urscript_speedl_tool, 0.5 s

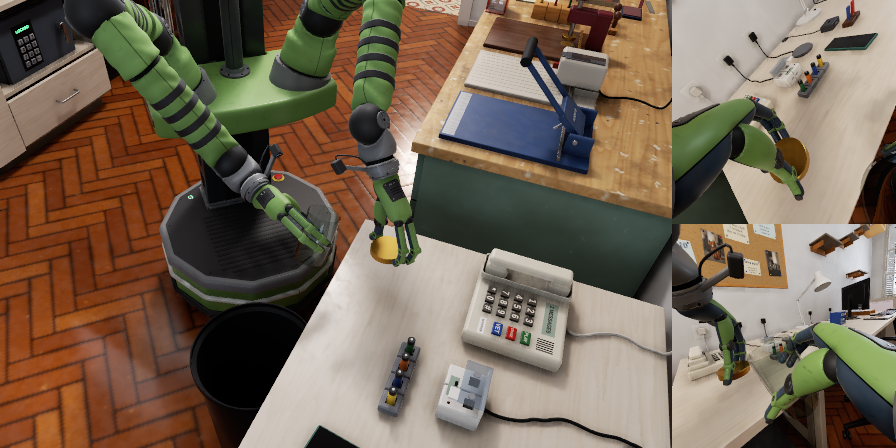R -2 794 823, 75 62 -21, 12 -44 -89, 70, tips 14 0 146, 23 85 144, 6 86 144. L 134 796 805, 0 100 -1, -57 0 82, 69, tips 15 1 145, 23 -83 144, 6 -84 144. Camera 1621, 3 68 74, 100 -4 0

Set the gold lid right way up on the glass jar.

speedl(in_tool([0.088, -0.016, 0.100, 0.01, 0.36, 0.33]), a=5) # right
rq_move(136) # right
set_thumb([0.000, 0.000, 0.000]) # right
set_index([0.000, 0.000, 0.000]) # right
set_middle([0.000, 0.000, 0.000]) # right
speedl(in_tool([-0.108, 0.005, -0.146, 0.00, 0.00, 0.00]), a=5) # left
rq_move(137) # left
set_thumb([0.000, 0.000, 0.000]) # left
set_index([0.000, 0.000, 0.000]) # left
set_middle([0.000, 0.000, 0.000]) # left
